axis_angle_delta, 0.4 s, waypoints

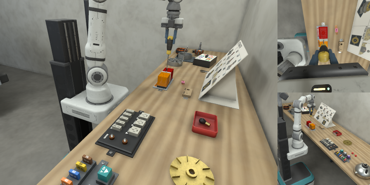R 395 239 261, 0 0 -100, 100 7 0, 31. Base. Camera 609 -700 423, -34 82 -46, 91 40 3

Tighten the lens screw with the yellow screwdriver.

position: 0.0 0.1 0.0; rotation: -0.01 -0.01 1.00 55.9; gripper: 0.0
base: 0.0 0.0 0.0
